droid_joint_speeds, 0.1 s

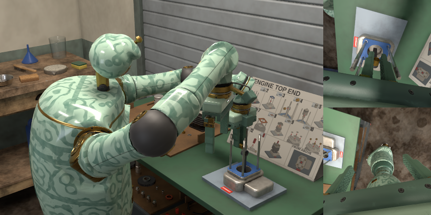R joints 148 49 -104 108 -99 128 -141, 400 -231 346, 0 0 -100, -44 -90 0, 110. L joints 101 23 -81 87 134 -123 -129, 529 94 162, 0 0 -100, 83 55 0, 15. Torso joints 281. Base. Camera 242 -1201 833, 2 93 -38, 100 -3 -3

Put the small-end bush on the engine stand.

[0.00, 0.00, 0.00, 0.00, 0.00, 0.00, 0.00, 0.00, -0.05, 0.01, 0.00, 0.02, -0.07, 0.04, -0.02, 0.93, 0.000, 0.000, 0.000, 0.00]
